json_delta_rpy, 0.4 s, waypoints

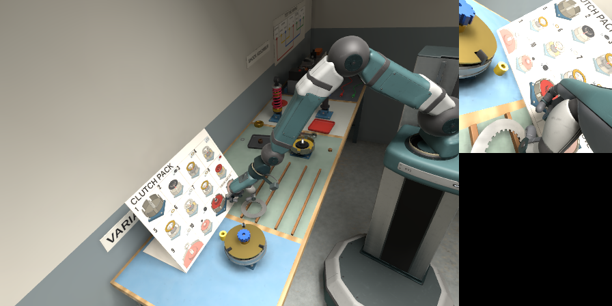R 442 -465 53, -3 -9 -100, 70 -71 4, 16, tips 17 25 107, 17 69 107, 6 43 74. Base. Camera 947 62 809, -55 -60 -59, -66 74 -13

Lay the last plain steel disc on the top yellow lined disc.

{"arm": {"position": {"x": 0.2, "y": -0.3, "z": -48.7}, "rotation": {"roll": -0.2, "pitch": -0.2, "yaw": 0.1}, "thumb": {"thumb_x": 0.1, "thumb_y": 0.0, "thumb_z": 0.1}, "index": {"index_x": -0.2, "index_y": -0.3, "index_z": -0.1}, "middle": {"middle_x": 0.0, "middle_y": 0.0, "middle_z": 0.1}}, "base": {"forward": -0.1, "left": 0.0, "turn_left": 0.0}}
